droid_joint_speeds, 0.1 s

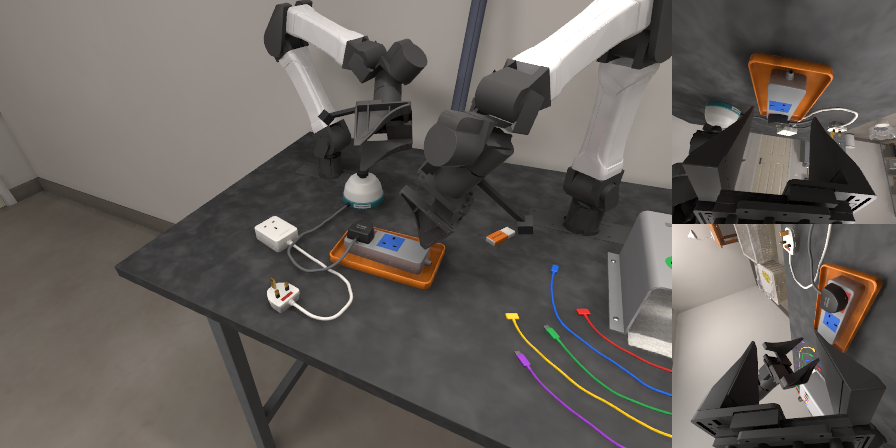R joints 76 -32 140 24 138 -52, 261 -107 982, 84 31 -45, -45 -9 -89, 75. L joints 34 5 108 47 61 -53, 318 61 890, -3 -57 -82, 100 -4 -1, 75. Camera 854 188 1297, -69 -42 -58, -48 87 -6

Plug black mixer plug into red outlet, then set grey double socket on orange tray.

[0.00, 0.00, 0.00, 0.00, 0.00, 0.00, 0.00, -0.09, -0.08, -0.14, 0.26, -0.02, -0.10, 0.00]
